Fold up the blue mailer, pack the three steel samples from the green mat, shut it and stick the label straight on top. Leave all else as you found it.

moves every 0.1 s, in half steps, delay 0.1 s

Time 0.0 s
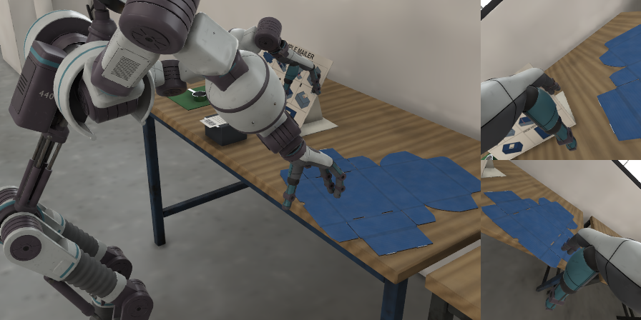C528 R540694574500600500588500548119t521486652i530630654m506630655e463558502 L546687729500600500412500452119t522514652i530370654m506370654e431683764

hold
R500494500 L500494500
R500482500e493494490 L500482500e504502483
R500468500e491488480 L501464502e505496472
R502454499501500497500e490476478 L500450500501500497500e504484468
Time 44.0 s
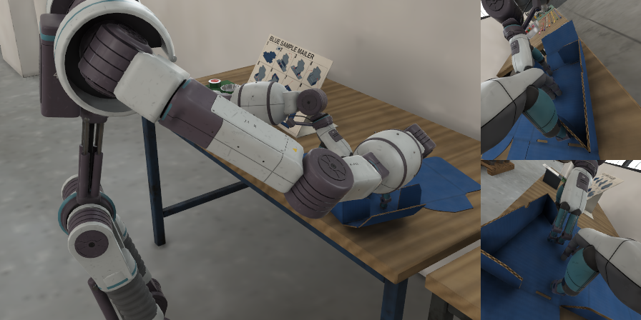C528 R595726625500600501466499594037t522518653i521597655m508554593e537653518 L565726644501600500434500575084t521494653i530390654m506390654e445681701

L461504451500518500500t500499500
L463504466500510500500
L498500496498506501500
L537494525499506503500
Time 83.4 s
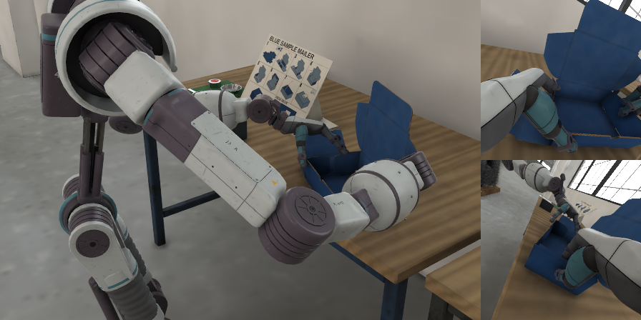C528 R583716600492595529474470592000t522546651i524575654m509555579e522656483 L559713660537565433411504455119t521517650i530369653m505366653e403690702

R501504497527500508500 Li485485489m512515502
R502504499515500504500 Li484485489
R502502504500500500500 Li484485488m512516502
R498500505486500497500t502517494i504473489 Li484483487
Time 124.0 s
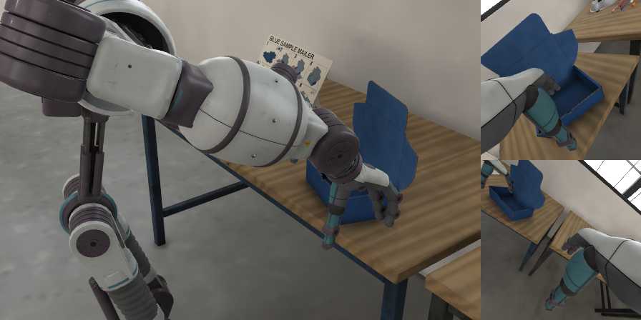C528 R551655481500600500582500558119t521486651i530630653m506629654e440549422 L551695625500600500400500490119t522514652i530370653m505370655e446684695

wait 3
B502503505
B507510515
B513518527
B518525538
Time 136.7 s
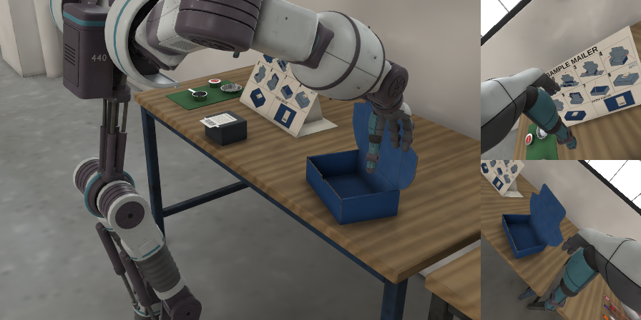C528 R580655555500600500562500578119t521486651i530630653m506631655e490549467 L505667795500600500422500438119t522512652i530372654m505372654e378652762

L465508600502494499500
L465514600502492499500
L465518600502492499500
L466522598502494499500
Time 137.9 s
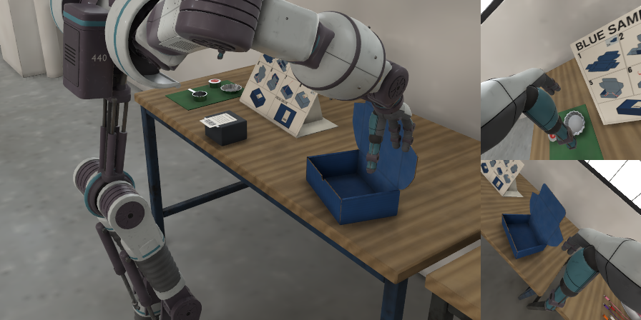C528 R580655555500600500562500578119t521486651i530630653m506631655e490549467 L487687846500600500429500429119t522512652i530372654m505372654e375649764

L493574518
L495574518
L495574518
L496576515
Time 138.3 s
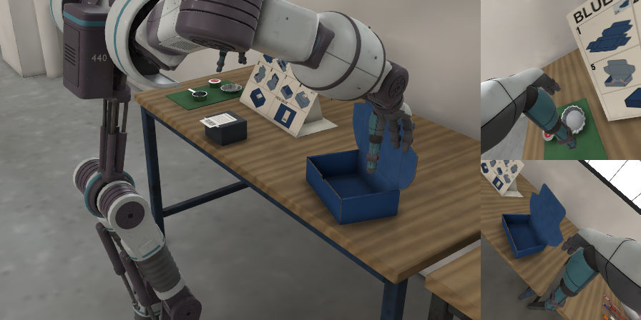C528 R580655555500600500562500578119t521486651i530630653m506631655e490549467 L485702850500600500429500429119t522512652i530372654m505372654e377653761

L495570513
L497544508
L499516503
hold
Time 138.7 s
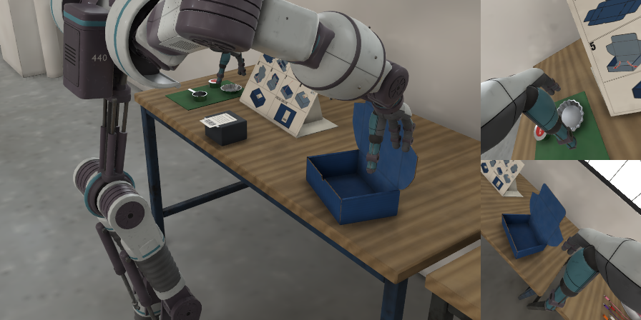C528 R580655555500600500562500578119t521486651i530630653m506631655e490549467 L485714852500600500429500429119t522512652i530372654m505372654e380657759

hold
hold
hold
hold
hold
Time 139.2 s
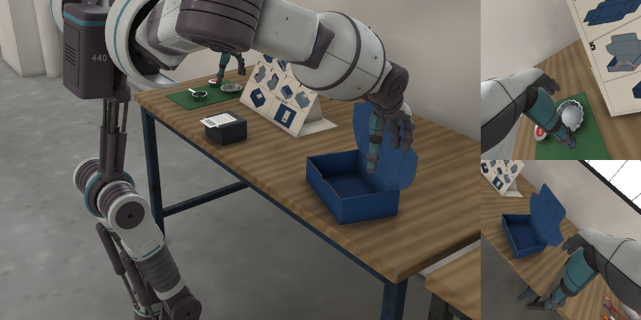C528 R580655555500600500562500578119t521486651i530630653m506631655e490549467 L485714852500600500429500429119t522512652i530372654m505372654e380657759

hold
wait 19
L500518500t500498500i500501500
L501538502i500502501m500502500
L500548500
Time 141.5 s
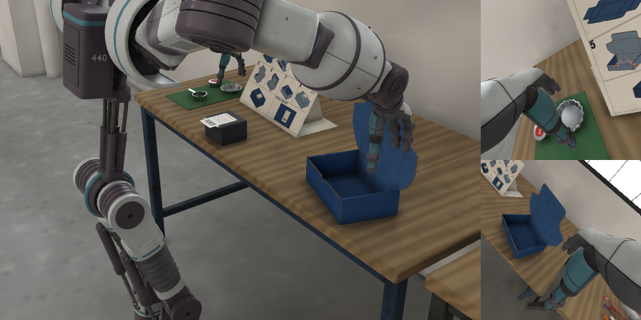C528 R580655555500600500562500578119t521486651i530630653m506631655e490549467 L485716852500600500429500429118t522510653i530373654m505372654e380658759

L501540502
L500536500
L500532500
L500518500
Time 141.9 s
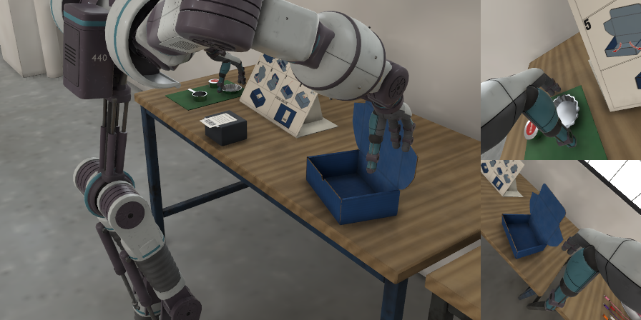C528 R580655555500600500562500578119t521486651i530630653m506631655e490549467 L485725852500600500429500429116t522510652i530374655m505373654e383660757

L500506500
hold
Lt499494501i500503500m500503500
Lt499492501i500504500m500505500
Li500504500m500505500
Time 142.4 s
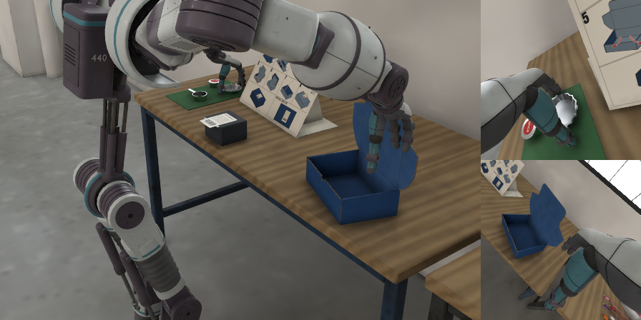C528 R580655555500600500562500578119t521486651i530630653m506631655e490549467 L485726852500600500429500429110t521507653i530376655m505375654e383661757

Lt500495500i500504500m500505500
Lt500496500i500504500m500505500
Lt500496500i500504500m500505500
Lt500496500i500503500m500505500
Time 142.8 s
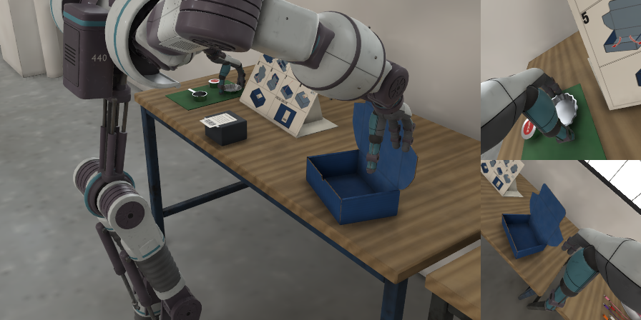C528 R580655555500600500562500578119t521486651i530630653m506631655e490549467 L485726852500600500429500429097t521500653i530382655m506382654e383661757

Lt500496500i500503500m500505500
Lt500496500i500503500m500505500
Lt500496500i500503500m500505500
Lt500496500i500504500m500505500
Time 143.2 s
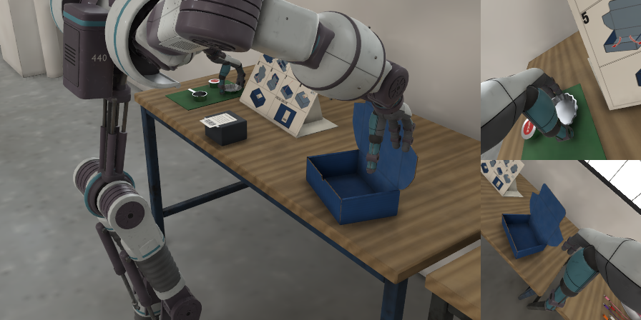C528 R580655555500600500562500578119t521486651i530630653m506631655e490549467 L485726852500600500429500429087t521495653i530386655m506388654e383661757

Lt500496500m500505500
Lt500501500i500504500m501500500
Li500504500m500499500
Lt500498500i500499500m500501500
Lt500491500i500502500m500503500
Lt501485500i500505500m500505500
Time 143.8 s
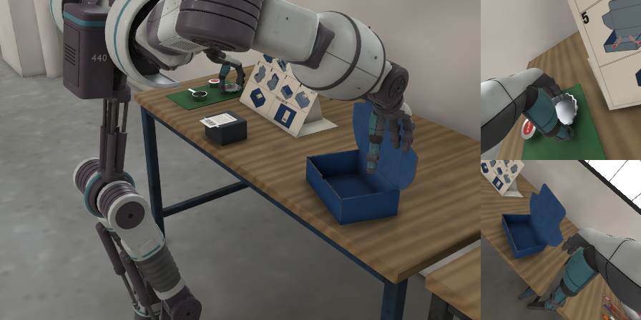C528 R580655555500600500562500578119t521486651i530630653m506631655e490549467 L485726852500600500429500429084t521495653i530390655m506390654e383661757

Lt501485500i500508500m500506499
Li500509500m500507499
Lt500486499
hold
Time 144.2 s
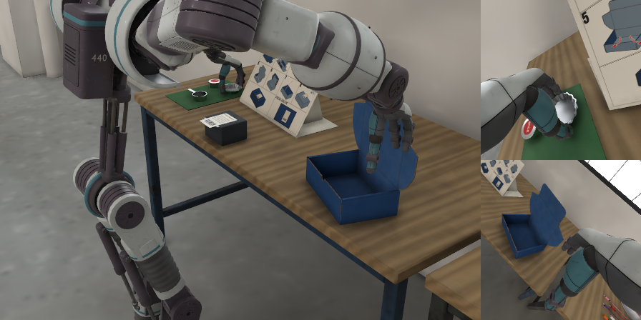C528 R580655555500600500562500578119t521486651i530630653m506631655e490549467 L485726852500600500429500429080t522491653i530390655m506391654e383661757

hold
hold
hold
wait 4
L500478500
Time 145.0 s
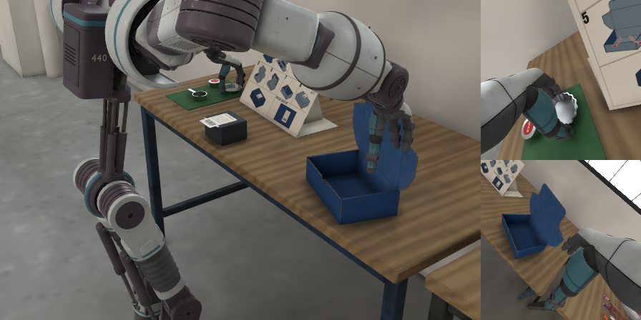C528 R580655555500600500562500578119t521486651i530630653m506631655e490549467 L485726852500600500429500429080t522491653i530391655m506392654e383661757

L500456500
L498442501
L497448499
L500468500
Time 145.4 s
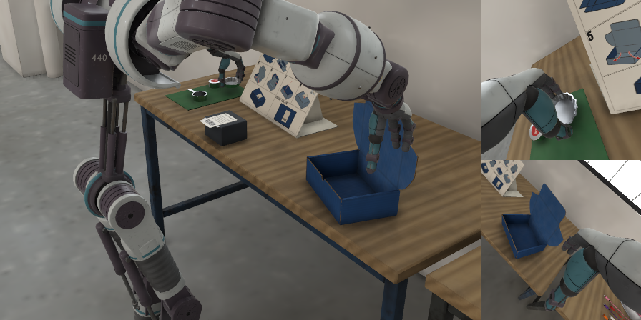C528 R580655555500600500562500578119t521486651i530630653m506631655e490549467 L484718852500600501430500429080t522491653i530391655m506392654e381659758

hold
hold
hold
hold
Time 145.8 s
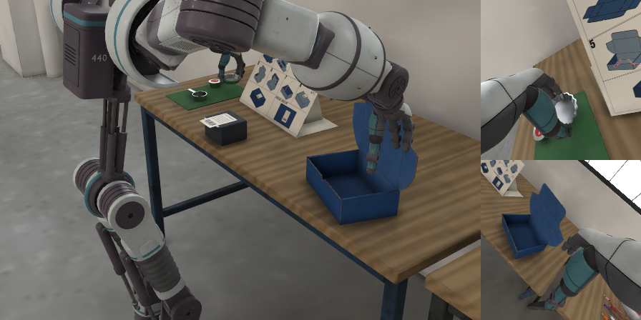C528 R580655555500600500562500578119t521486651i530630653m506631655e490549467 L485715852500600500429500429080t522491653i530391655m506392654e381658759

hold
hold
hold
hold
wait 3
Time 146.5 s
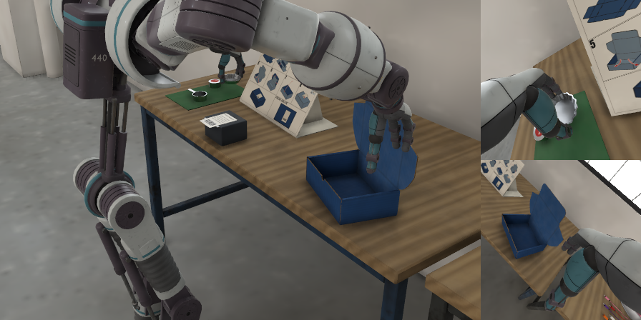C528 R580655555500600500562500578119t521486651i530630653m506631655e490549467 L485715852500600500429500429080t522491653i530391655m506392654e381658759

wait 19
L502494495e494492502
L511468469
L523440442
L530432424
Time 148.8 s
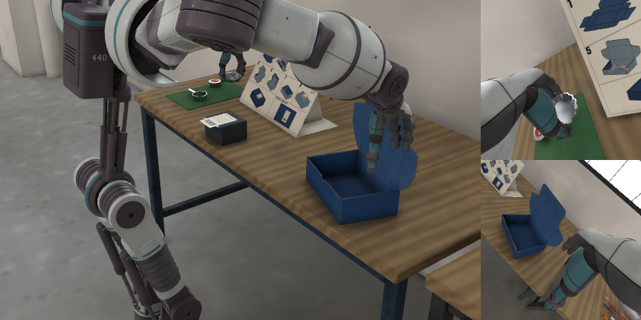C528 R580655555500600500562500578119t521486651i530630653m506631655e490549467 L486711848500600501429500429080t521491653i530391655m506392654e379657759

L534438418
L536452412498502501500
L539466409
L539480404498504501500
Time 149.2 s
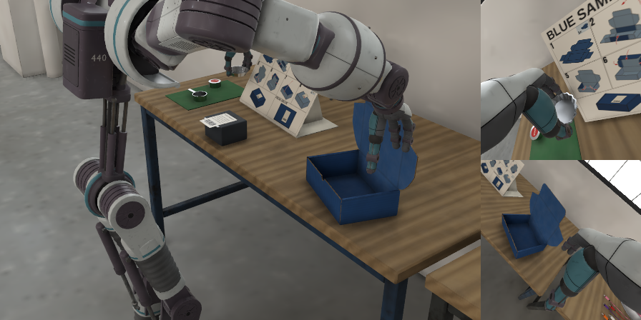C528 R580655555500600500562500578119t521486651i530630653m506631655e490549467 L493699831500600501429500430080t521491653i530391655m506392654e374657758

L541488399
L542492397499504498500
L542492395498506501500
L540494397498506501500
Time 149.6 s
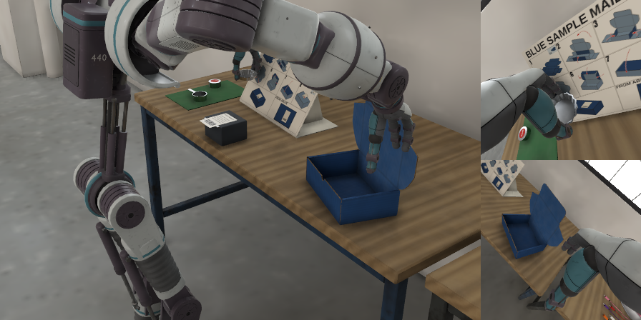C528 R580655555500600500562500578119t521486651i530630653m506631655e490549467 L502697810500600501427501431080t521491653i530391655m506392654e375661756

L541492399
L541496399498504501500
L541494399500506500500
L542494397
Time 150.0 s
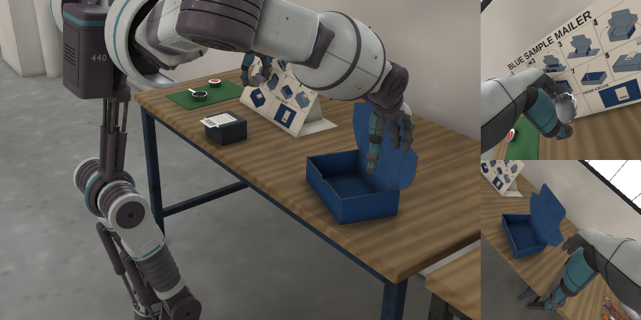C528 R580655555500600500562500578119t521486651i530630653m506631655e490549467 L510695788500600500425500434080t521491653i530391655m506392654e379666752

L542494395498504501500e537524484
L540494397498504501500
L541496399498506501500
L541498399
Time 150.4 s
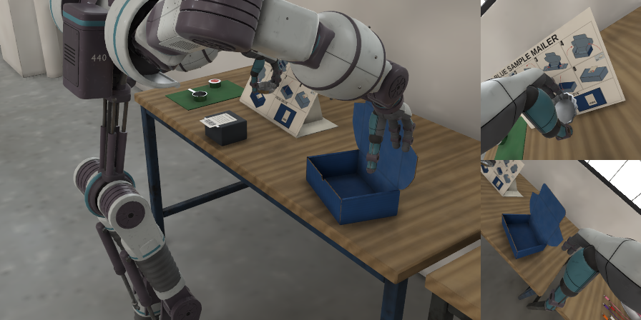C528 R580655555500600500562500578119t521486651i530630653m506631655e490549467 L519694766500600500423500436080t521491653i530391655m506392654e387671749

L541498399500504500500
L542498397500506500500
L542500397
L542498397498504501500
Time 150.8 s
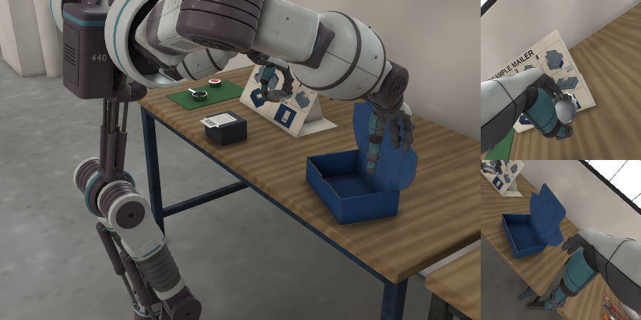C528 R580655555500600500562500578119t521486651i530630653m506631655e490549467 L528694745500600500421500439080t521491653i530391655m506392654e398678742

L540500397498506501500e558522468
L540500397500506500500e558520468
L540500397500504500500e562520462
L540500397500504500500
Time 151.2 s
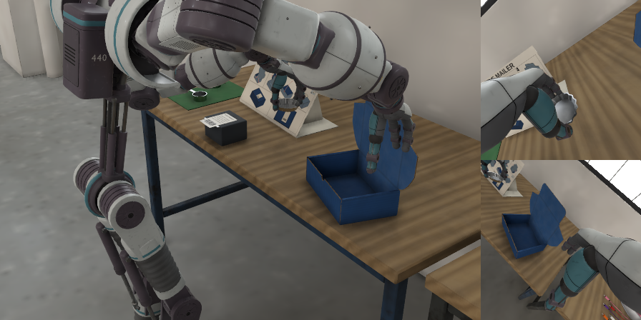C528 R580655555500600500562500578119t521486651i530630653m506631655e490549467 L536694723500600500419500441080t521491653i530391655m506392654e410683735

L541500399500504500500
L541502399500504500500
L542500397498506501500
L542500397e564510451
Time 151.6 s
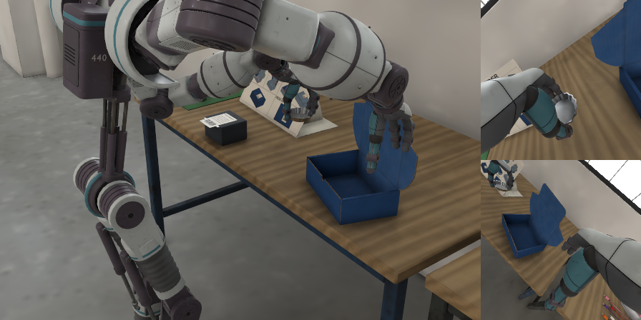C528 R580655555500600500562500578119t521486651i530630653m506631655e490549467 L545694702500600500417500444080t521491653i530391655m506392654e424687725

L540502397499504498500e561508450
L540504397e559508446
L540504397500504500500e560506441
L540502397500504500500e561502439
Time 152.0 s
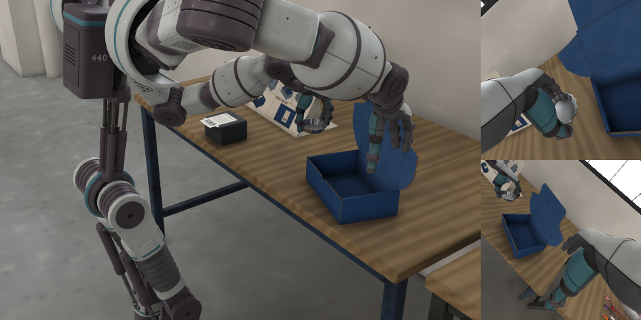C528 R580655555500600500562500578119t521486651i530630653m506631655e490549467 L554694680500600500416500446080t521491653i530391655m506392654e437689714

L540504397e555500437
L540508397500502500500e555500435
L543504398499502498500e555496435
L540506397499504498500e551496432
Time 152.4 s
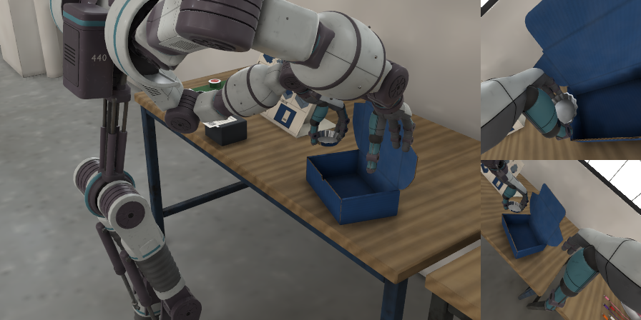C528 R580655555500600500562500578119t521486651i530630653m506631655e490549467 L563695658500600500415500448080t521491653i530391655m506392654e449689701

L540502397e559480450
L540502396e573456482
L540504397500502500500e583438501
L539510404498504501500e583432505
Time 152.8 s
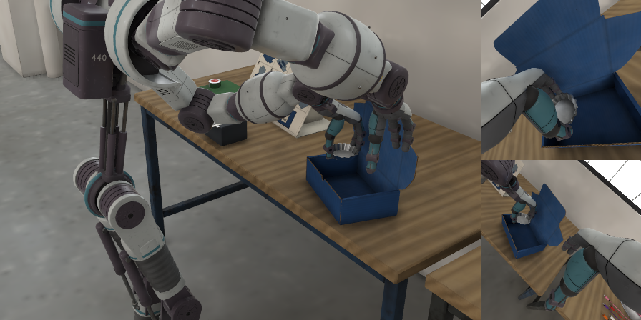C528 R580655555500600500562500578119t521486651i530630653m506631655e490549467 L571696636500600501414501449080t521491653i530391655m506392654e463685691

L536514412e577432501
L530524428497502499500e564438503
L521536443e549448503
L512554467497502499500t501486500i499509500m501506500e533458512
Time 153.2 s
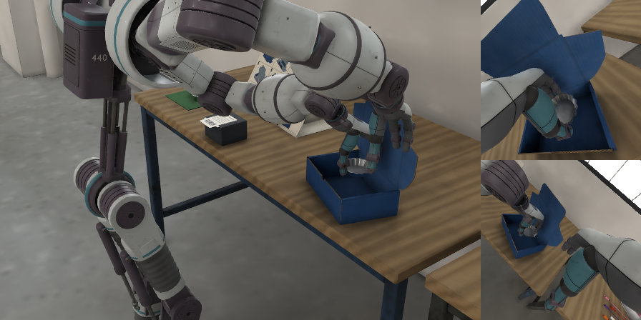C528 R580655555500600500562500578119t521486651i530630653m506631655e490549467 L578701619500600501413500450080t521491653i530391655m506392654e479670691

L507562482e523464518
L503572497e512476519
L500574500e499500507
L499566503e490514498
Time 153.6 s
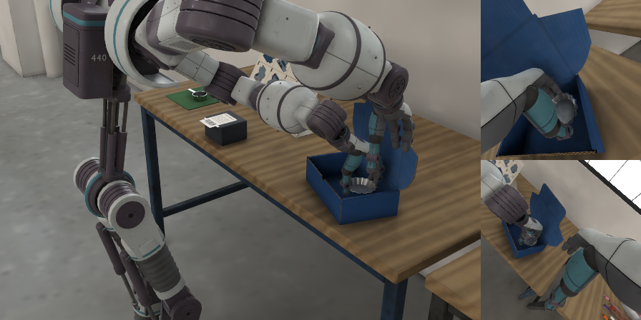C528 R580655555500600500562500578119t521486651i530630653m506631655e490549467 L580714616500600501413500451080t522492653i529391654m506392654e485663693

L500554500e489518494
L500542500
L498536501500500500500t500489500i499506500m501504499
L500518500t500496500i500502500m500501500
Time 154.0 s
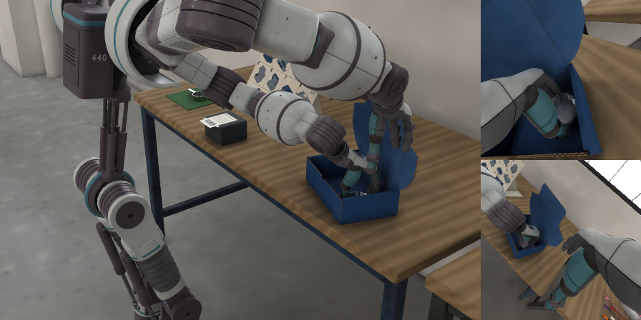C528 R580655555500600500562500578119t521486651i530630653m506631655e490549467 L579725616500600500413500451080t522492653i529391654m506392654e483666693

L500504500t500501500i500499500m500499500
L500500500
Lt500501500i500499500m500499500
Li500499500m500499500
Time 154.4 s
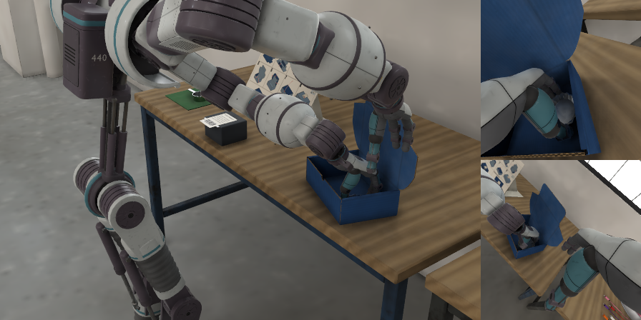C528 R580655555500600500562500578119t521486651i530630653m506631655e490549467 L580727616500600500413500451083t522494653i529389654m506391654e482667692

Lt500503500i500497500m500497500
Lt500507500i500494500m500494500
Lt500506500
Lt500503500i500498500
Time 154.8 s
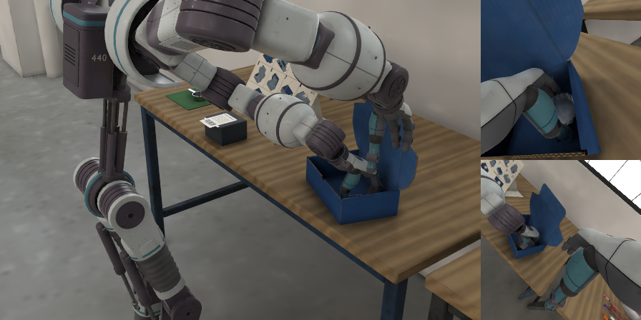C528 R580655555500600500562500578119t521486651i530630653m506631655e490549467 L580727616500600500413500451093t522498653i530384654m506386654e482667692

Li500501500
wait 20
L500462500
L500424500e516474513
L500404500e522466516
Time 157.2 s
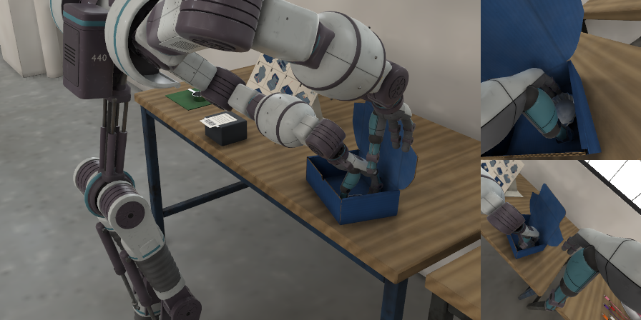C528 R580656555500600500562500578119t521486651i530630653m506631655e490549467 L579725616500600500413500451095t521500653i530384654m506384654e482667692

L495412504t500497500i500502500m500502500e527456521
L488424518t500496500i500503500m500501500e525450537
L483434536501498502500t500491501i500506501m500503500e520440557
L466458558t500498500i500502500m500501500e497458573
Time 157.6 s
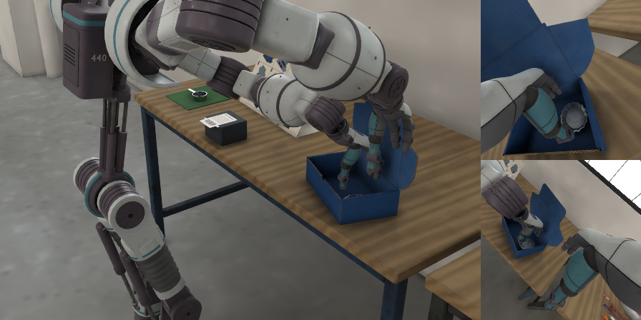C528 R580655555500600500562500578119t521486651i530630653m506631655e490549467 L579706617501600500413501451091t522498653i530386654m506386654e487658698

L455472576501498502500t500502500i500499500e472482582
L448484590498496501500e455496587
L444488596e445498589
L443492599501496502500e441498589
